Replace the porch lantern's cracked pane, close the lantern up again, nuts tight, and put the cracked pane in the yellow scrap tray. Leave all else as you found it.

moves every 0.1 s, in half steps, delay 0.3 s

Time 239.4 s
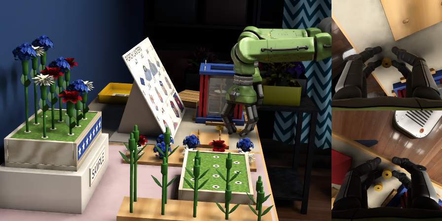C515 R584626759506600503540500408022t519481646i518519646m482519646r482481646e657554762 L564626675496600494413500550020t519518646i518482646m482481647r482520647e640546669

R500460500t500503498i500494497m500492497r500508497 L502462499
R502432499t500505499i500493498m500491497r500509497 L502434499
R504410500500498500500i500496499 L503414501500498500500
R504396500500490500500 L503402501500492500500
R503392501499478498500 L503398501502480499500
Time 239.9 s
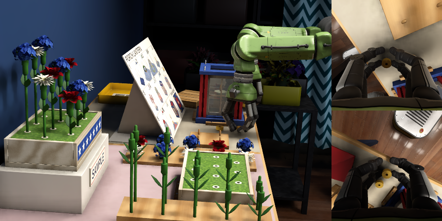C515 R584622759506600503540500408012t518485645i518513645m482518646r482482646e657553762 L563623675496600494413500550007t518512645i518489644m482482646r482518646e641545669

R500398500496450498500 L500408500503454501500
R500408500495424496500 L502424499502426503500
R502418499495410496500 L502440499503412505500
R502426499495406496500e490458499 L500448500503410505500
R501432497493404497500e486476499 L502452499503410505500
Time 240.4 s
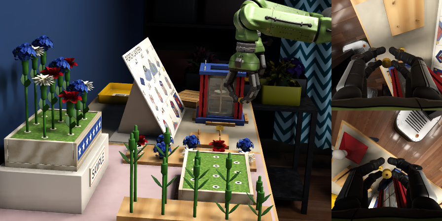C515 R584596759505600502557499418005t518489645i518510644m482517646r482482646e657543762 L564598675496600494406498533006t518512644i518490644m482482646r482518646e642538668

R496436493494406499500e482482497 L503454501503410505500
R488450484496406500500e478482495 L503456501503410505500
R476466472497406502500e474484492 L501454502503410505500
R467482462496406505500e469490488 L499456503505410504500
R462492453496408505500e468494487 L495460508505410504500
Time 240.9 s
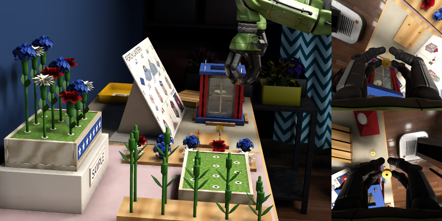C515 R584576758505600502599495490005t518489645i518509644m482517646r482482646e655533762 L564584675496600494412494452006t518512644i518490644m482482646r482518646e641536669

R459498448497408507500 L488468519505410504500
R457498449498410508500 L478476532507412503500e467490511
R458500451501414509500 L469488545508412502500e458486516
R464504457502422508500 L462494556508412502500
R476516472501450506500 L458498561508410502500
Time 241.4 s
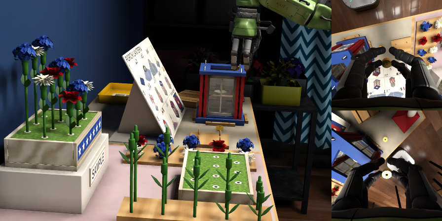C515 R574572748500600502572498570005t518489645i518509644m482517646r482482646e647530758 L562573678496600494478494403006t518512644i518490644m482482646r482518646e637534670

R490524487499478506500 L457498564508410502500
R501520497499492503500 L459498563510412501500
L459496563509412499500
L459498563509410499500
L459498563508412498500
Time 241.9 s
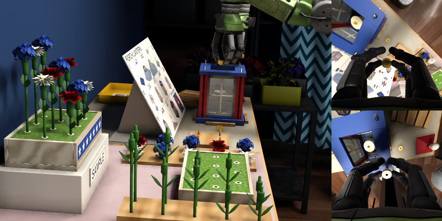C515 R565576738494600501523500597005t518489645i518509644m482517646r482482646e642531755 L550572694499600499564500423006t518512644i518490644m482482646r482518646e621534677

Re497498499 L460500557508416498500e456486527
L464504553508426498500
L478516532504452500500
L492524514503478501500
L501518502
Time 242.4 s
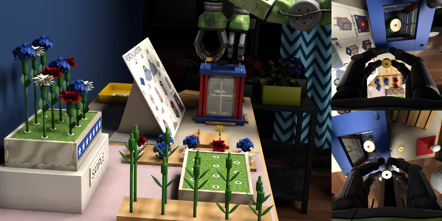C515 R565576739494600502523500597005t518489645i518509644m482517646r482482646e643531755 L538572711500600505600500493006t518512644i518490644m482482646r482518646e608531685

L503504498
hold
hold
hold
hold
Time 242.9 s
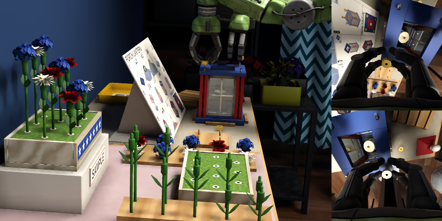C515 R565576739494600502523500597005t518489645i518509644m482517646r482482646e643531755 L536576714500600507600499509006t518512644i518490644m482482646r482518646e607533686

hold
R502498499 L504498500
hold
L503498501
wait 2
R503500501
R503502501 L504500500
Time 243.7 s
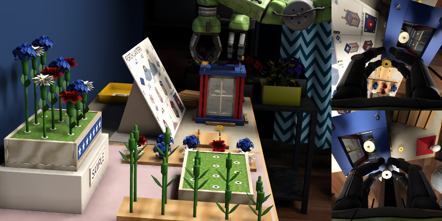C515 R565576738494600502523500597005t518489645i518509644m482517646r482482646e643531755 L536576714500600507600500509006t518512644i518490644m482482646r482518646e607533686

R503504501 L504502500
R503504501 L504504500
R503506501 L502506499
R502506499 L502506499
hold
hold
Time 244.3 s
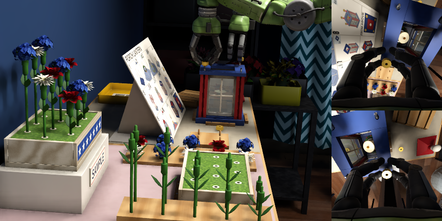C515 R565577739494600502523500597005t518489645i518509644m482517646r482482646e643532755 L536577715500600507600500509006t518512644i518490644m482482646r482518646e608533686

hold
hold
R503502501t500501499i500498499m500490497r500510497 L504502500t500499499i500502499m500511496r500489496
R503506501t500503499i500495499m500487496r500513496 L504504500t500497499i500505498m500513495r500487495
R503506501t500503498i500495498m500487495 L503506501t500497499m500514495r500486495
R503506501500508500500t500502499 L504504500500508500500
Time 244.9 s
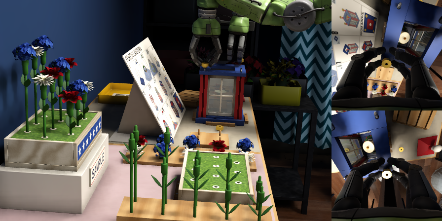C515 R565578739494600502523500597004t518489645i518509644m482517646r482482646e643532755 L536578715500600507600500509005t518512644i518490644m482482646r482518646e608534686

R506504506500548500500t500494503i500509504m500498501r500503501 L511502498500548500500
R510500513500590500500 L517500497500590500500
R515500512500610500500m500497500r500504500 L517498494500610500500
R516500511500616500500m500496499 L518498491500614500500
R517500508500616500500m500495499r500506498 L516498488500616500500
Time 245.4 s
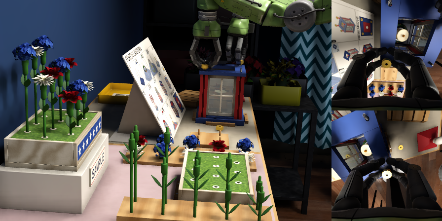C515 R566580740494600503545500589005t518488645i518509644m482518647r482482647e643533755 L537580714501600507599500485000t518509643i518494642m482482646r482517646e608534686

R519500505500616500500r500507498 L512498485500616500500
R520498502502616499500m500494498e497506499 L508498483500616500500
R520498497502614499500r500508498e499494498 L506498482500616500500e497482499
R519500493500614500500m500494498r500509497 L501498483498616501500
R518500491500616500500m500493498r500509497 L499498484498616501500
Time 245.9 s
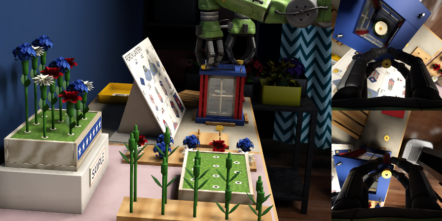C515 R570580742500600506600500491013t518485647i518515647m482517648r482481648e643538755 L541580711507600502524500403000t518509643i518494642m482482646r482517646e609529685

R516500488500616500500m500493498r500510497 L496498486500616500500
R512500485500614500500m500493497r500511496 L492498486500616500500
R508500483499614498500m500492497 L491498489500616500500
R506500482499616498500r500512496 L489498493498616501500
R503498482500616500500r500512496 L486498497500616500500
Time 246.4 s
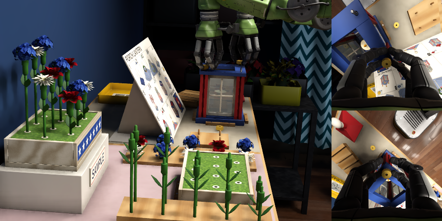C515 R574580740505600504549501413013t518485647i518515647m482517647r482482648e643540755 L540580707505600496433500426000t518509643i518494642m482482646r482517646e610526685

R498498482500616500500m500491497r500512496 L486498499500616500500
R495498484498616501500r500513496 L488498503501616502500
R492498486498614501500r500513495 L488496507501616502500
R488498488500616500500m500490497r500514495 L489498509500616500500
R488498491500616500500m500490496 L491498512500616500500
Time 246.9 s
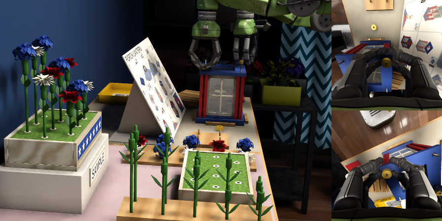C515 R573580735506600497446501416013t518485647i518515647m482517647r482482647e641542754 L535580706499600493403500524000t518509643i518494642m482482646r482517646e609522685

R485498495498616501500m500489496r500514495 L495498515501614502500
R487498498498608501500t500497500i500503500m500491496r500512495 L497498514501608502500
R493498500500566500500t500492500i500509500m500498497r500506496 L501498509500568500500t500504501i500496501m500508497r500493497e497500502
R497498499500524500500t500489500i500511500m500501497r500501496 L502498503500524500500t500511502i500487503m500499499r500502499
Rt500492500m500502497r500499496e511468503 Lt500516503i500481504m500493500r500509500
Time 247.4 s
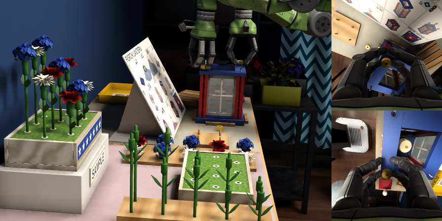C515 R569580733500600494400500507014t518485647i518515647m482517647r482483647e639546753 L532580709494600498475500597000t518509643i518494642m482482646r482516646e610519685

R502496499m500503499r500498498 Li500484503m500492500r500510501
Rm500504500r500497499e514466503
Rm500505502r500496501 Lr500503501
R503496501501498502500t500503500i500497500m500501502r500498502 L503496498500498500500t500498500i500501500m500502500r500498500
R504488502499488503500t500504499i500495499m500498501r500500502 L502488496500488500500t500497499i500505499m500505499r500495499
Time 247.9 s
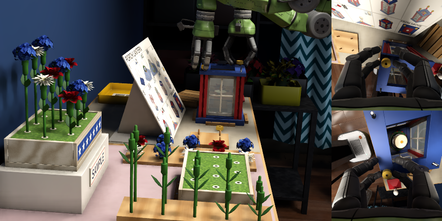C515 R568580733499600494404501527035t518474647i518526647m482521644r482481644e638547753 L532580710493600500495500600031t518524646i518477646m482475646r482524646e610519685

R508480502498472501500t500502500i500498500m500500501r500498502 L503482493499472503500t500498500i500501500m500501500r500498500
R513484502500436500500t500503499i500496499m500498499r500501500 L505486490499436503500t500499500i500501500m500501500r500498500
R517492501500402500500t501500500i500500501m500501500r500499501 L510494487500402500500t500496499i500505499m500506499r500493498
R519498505500386500500 L512498485500386500500t500499500i500501500m500501500r500498500
R517500508500384500500t500499501m500501501 L513498487500384500500t500501501i500499501m500500501r500501501
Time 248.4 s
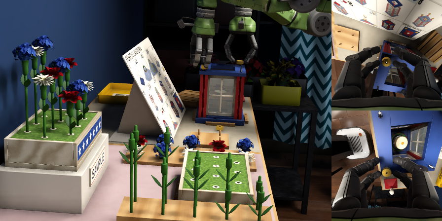C515 R569577733499600493401500511030t518477646i518523646m482523646r482478646e639546754 L532577709492600498479500598029t518523646i518478646m482476646r482523646e610519685

R513500510500382500500 L516500492500382500500r500504501
R512498512500382500500i500500499 L517500494500382500500
R510498513500382500500 L520500497500382500500
R507498515500382500500 L519498500500384500500
R503498517500382500500 L519498505502384499500
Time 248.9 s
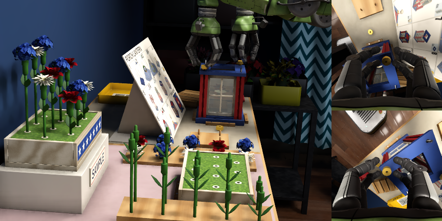C515 R573577735505600495443499418030t518477647i518523647m482523647r482477647e642538754 L535577706498600493404500529029t519523647i518478647m482477647r482522647e610523685

R499498517500384500500 L517498508502382499500
R497500514500384500500 L515498509500382500500
R491500512501382502500 L512498512500382500500
R489498509501382502500 L509498515500384500500
R488498507501382502500e497496499 L505498516500382500500e494504501
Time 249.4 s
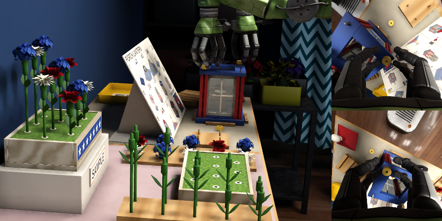C515 R573577740506600503556499417029t518477647i518523646m482523647r482477647e643529755 L540577707505600496439500420029t519523647i518477647m482477647r482523646e609527685

R489498505500382500500 L502500515500382500500
R487498501500382500500e496508498 L499498514502382499500e496504500
R486498497501384502500 L495498515503382501500
R487498494501384502500 L491498512501382502500
R489498490500382500500e497504499 L489498509500384500500e497508502
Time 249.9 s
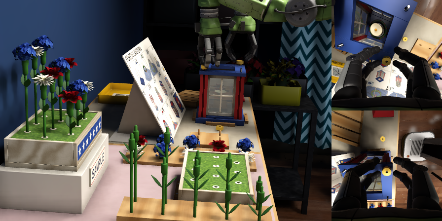C515 R570577742501600507600499502029t518477647i518523646m482523647r482477647e644527755 L540577711507600502533500406029t519523647i518477647m482477647r482523646e608530686

R493500488500384500500 L490500506500386500500
R495506489500404500500 L492506502500402500500
R498512489500428500500t500504499i500498500m500497500r500503500 L493510500501426502500t500496500i500503500m500503500r500498500
R501510494498460501500t500506499i500496500m500495500r500505500 L497508499501458502500t500494500i500505500m500506500r500495500
R502502499498486501500t500506500m500495500r500505500 L500502500t500494500i500506500
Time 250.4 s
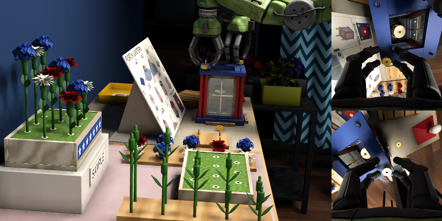C515 R566578739494600503540499592029t518477647i518523646m482523647r482477647e644527755 L537578714501600507600500491029t519523647i518477647m482477647r482523646e608534686

Rt500505500i500496500m500495500r500505500 Lt500495500i500506500m500506500r500495500
Ri500496500m500496500r500504500 Lt500499500i500501500m500501500r500498500
Rt500501500i500499500m500497499r500503499 Lt500497498i500505498m500506498r500495498
R503500501500508500500t500503498i500495498m500493497r500508497 L504498500500508500500t500499500i500501500m500504499r500496500
R506500506500548500500t500507497i500491496m500488495r500512495e494516499 L511498498500548500500r500495500
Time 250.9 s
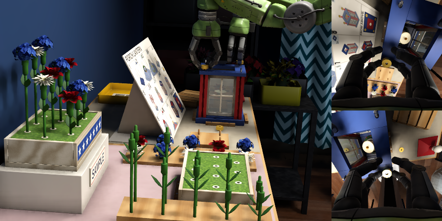C515 R565579739493600502522500597018t518484647i518518646m482519647r482481647e644528755 L536579714499600507600500510016t519516647i518484647m482482647r482519647e608535686

R509498511500590500500t500507497i500489496m500486495r500514495 L517498497500590500500m500505499r500495500
R512498512500612500500i500493497 L517498494500612500500r500494499
R515498509502616499500i500497499 L518498491499616498500m500506499r500494499
R517498508502616499500r500513495 L516498488499616498500r500493499
R518498506500616500500 L512500485500616500500r500493498
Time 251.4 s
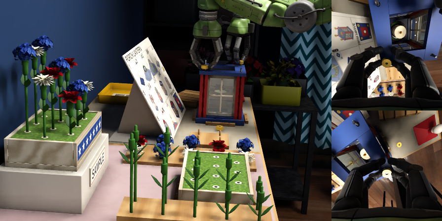C515 R566579740495600504563500578001t518491644i518508643m482517646r482483646e644530755 L538579714502600507594500465014t519515647i518485647m482482647r482518648e608534685

R519498500500614500500 L508500483500616500500m500507498r500492498
R520498497500614500500 L506500482500616500500r500492497
R517498494500616500500e494504499 L502500485500616500500m500508497r500492497
R515498491500616500500e496490500 L499498484500616500500m500509497r500491497e498498501
R513498487500614500500e497488499 L496498486498616501500r500491497e497506502
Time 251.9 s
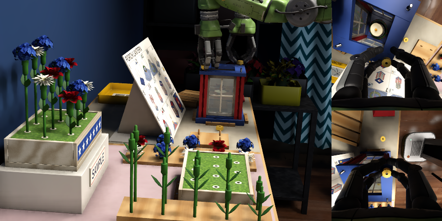C515 R571579742502600506596500471000t518492643i518507642m482517646r482482646e643535755 L541579710507600501503500400014t519515647i518485647m482482648r482517648e609529685

R510498487500616500500t500493503i500508504m500498500r500503500e496494500 L492498486498616501500m500509497r500490496e498504504
R507498484499616498500m500497500 L491498489500616500500m500510497e498484501
R504498483500616500500r500504500e496502500 L488498491500616500500m500510496e500488500
R502500485500616500500t500498501m500495499r500506499 L488500496500616500500m500511496r500489496
R499500484500616500500 L487498498498616501500
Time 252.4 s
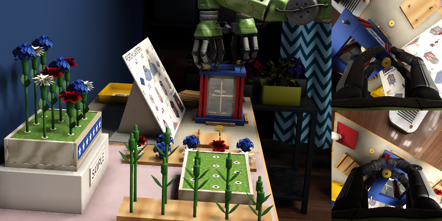C515 R574579738507600501519500402009t518487646i518512645m482518647r482482647e643534755 L539579706504600494413500451014t519515647i518485647m482482647r482517647e609527685

R496500486500616500500m500494499r500507499 L488498503500614500500m500511496r500488496
R493500488500614500500 L487498506500614500500m500512496r500488495
R489500490498614501500m500493498r500508498 L489498509501616502500e502480499
R488500491498616501500m500492498 L493498511501616502500r500487495
R486500497500616500500r500509497 L494498513500616500500m500513495
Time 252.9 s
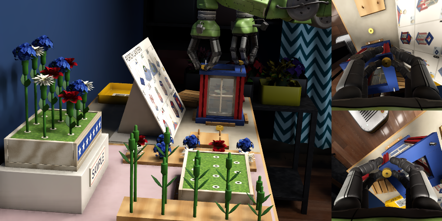C515 R572579734504600495423500436014t518485646i518515646m482518648r482482648e641540754 L534580706497600494415501553014t519515647i518485647m482483647r482517647e609525685

R487500498500608500500t500497500i500503500m500495497r500506497 L497498514500608500500t500503500i500498500m500511495r500489495
R493500500500566500500t500492500i500508500m500500497r500500497 L501498509501566502500t500508500i500492500m500505496r500495496
R500500500500524500500m500501497r500499497 L501498502501524502500m500504496r500496496
Rm500502498r500499497 Lm500503497r500498497
Rm500502499r500498499 Lm500502498
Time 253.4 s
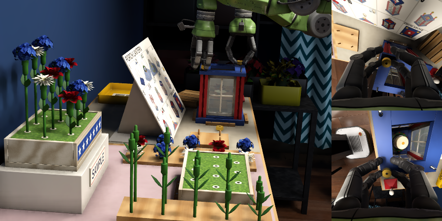C515 R568579733498600493402500522017t518483647i518516646m482518647r482482647e639547754 L532580710493600499490500599016t519516647i518484647m482482647r482517647e610521685

Rm500502500r500498500 Lm500501499r500499499
Rm500502501r500497501 Lm500500499r500499499
R503496501498498501500m500502502r500497502 Lt500502500i500498500m500498500r500502500
R504490500498488501500 Lt500503500i500497500m500495500r500504500
R506484499500472500500 Lm500494501r500505501
R512488500500436500500 L504498500m500495502r500505502
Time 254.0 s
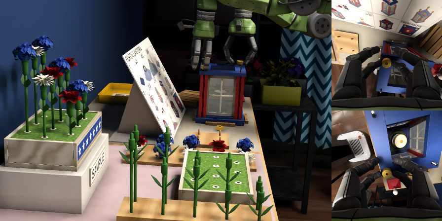C515 R568579733498600494403500526029t518477647i518523646m482521645r482479645e639547754 L532580710493600500494500600029t519523647i518477647m482481645r482519645e610521685

R515494502500402500500 L504496500500498500500t500498500i500502500m500499502r500501502
R519498505500386500500 L503490498500488500500t500496499i500506499m500502500r500498500
R518498506500382500500 L504484495500472500500t500498500i500503500m500501501r500499501
R515500509500382500500 L506488491500438500500i500501500m500501500r500499500
R513500513500382500500 L509494488502402499500
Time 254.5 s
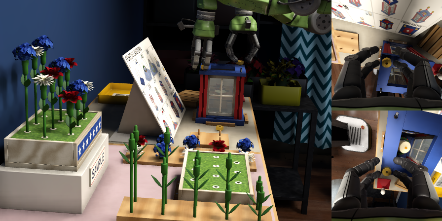C515 R570577733501600493402500481030t518477647i518523646m482523647r482477647e640543754 L532579710493600500494500600034t519525647i518474647m482475646r482524646e610521685

R509498515500384500500 L510498487500386500500
R505498516500384500500 L513498487500382500500
R502500515500382500500 L517500490500382500500
R499498514501382502500 L517498494500382500500
R497498514501382502500 L518498498500384500500
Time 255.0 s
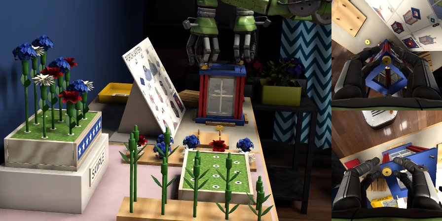C515 R574577737507600498483499401030t518477647i518523646m482523647r482477647e643533755 L534577707495600495426500567029t519523647i518478647m482477646r482523646e610523685

R494498513500384500500 L520498502500384500500
R490498511500384500500 L519498505500382500500
R486498508501382502500 L516498507502382499500
R486500504501382502500e497502499 L513498510502382499500e493502500
R486498499500384500500 L513498513500384500500
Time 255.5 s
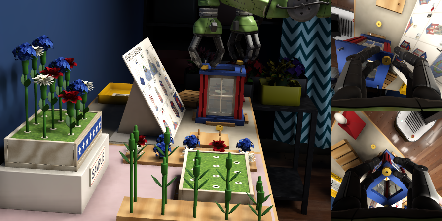C515 R572577741505600505580499440030t518477647i518523646m482523647r482477647e644527755 L538577706502600494407499464029t519523647i518478647m482477646r482523646e609527685

R488498496500382500500e497510499 L509498515500384500500e497502502
R487498494501382502500 L505498516500382500500
R490500492500382500500 L502498515502382499500
R493498488500386500500 L499498514500382500500
R495506489498404501500 L496500512500382500500
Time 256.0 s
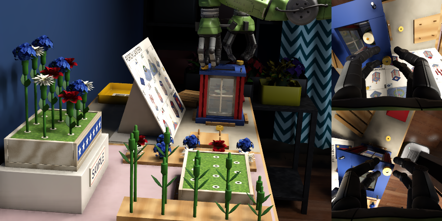C515 R568577741497600507590499544030t518477647i518523646m482523647r482477647e644527755 L541577710506600499489500401029t519523647i518478647m482477646r482523646e609529686

R498512489498428501500t500503500i500498500m500497500r500503500 L491498512501382502500
R501510494500460500500t500505500i500496500m500495500r500505500 L489498509501382502500
R503502498500486500500m500495500r500505500 L490500506500386500500
Rt500505500i500496500m500495500r500505500 L489506502500404500500
Ri500496501m500499500r500504500e494522499 L493512500501426502500t500496500i500503500m500502500r500497500e497502499
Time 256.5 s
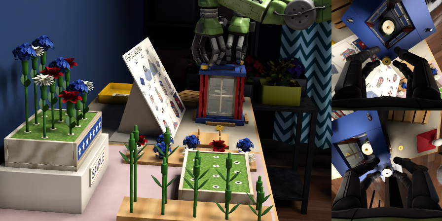C515 R565579739493600502529500596029t518478646i518523646m482522647r482477647e644526755 L539577713504600505578500437029t519523647i518478647m482477646r482523646e608533686

Ri500496501r500501500 L497508499501458502500t500494500i500505500m500504500r500495500
R502500499t500502499i500497499m500494498r500505498 Lt500494500i500505500m500504500
Rt500505498i500493497m500488496r500510496 Lt500495500i500505500m500504500r500495500
Rt500507497i500490495m500484494r500514495 Lm500504500r500496500
Lm500501500r500498500
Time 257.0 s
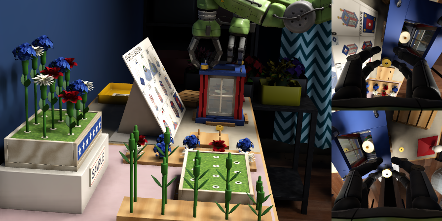C515 R565579739493600502522500597016t518484646i518517647m482519647r482482647e644529755 L536579714500600506600500509024t519520647i518480647m482478646r482521646e608535686

R503498501500508500500 L504498500500508500500t500496498i500506498m500506498r500494498
R504498507500548500500 L511500498500548500500t500500499i500501500m500504500r500496500
R507498512501590502500 L517500497500590500500t500501500m500505500r500496499
R512498512501610502500 L517498494500610500500t500502501m500505500r500495499
R513498510500616500500 L518500491499616498500m500506500
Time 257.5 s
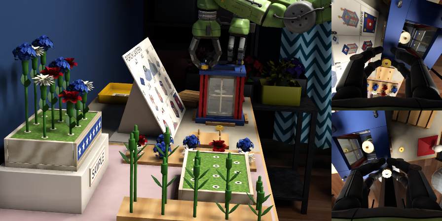C515 R565579739494600502529500596000t518491644i518507642m482517647r482483646e644529755 L536579714500600507600500503011t519513646i518486646m482482646r482518647e608535686

R517498508500616500500 L516500488499616498500m500506499r500494499
R518498506500616500500 L512500485500616500500m500507498r500494498
R517498501500616500500 L509500485500616500500r500493498
R518498498500616500500 L507500484500616500500m500508498
R517498494499614498500 L501498483499616498500m500508497r500492498
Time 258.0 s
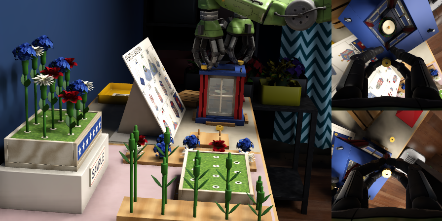C515 R568579742497600507594500535000t518491643i518507642m482517647r482482647e644533755 L540579713505600504563500422013t519515647i518486647m482482648r482518647e609532686

R515498491499614498500e494490499 L498498482497616499500m500509497e496496500
R514498489500614500500r500514495e498482501 L496500486498616501500r500491497e497502502
R512498485500616500500e498490501 L493500488500616500500m500510496e500500500
R508500486500616500500 L491498489500616500500m500510496r500490497e497486499
R505498485500616500500e496502500 L488498491500616500500m500510496e500490500
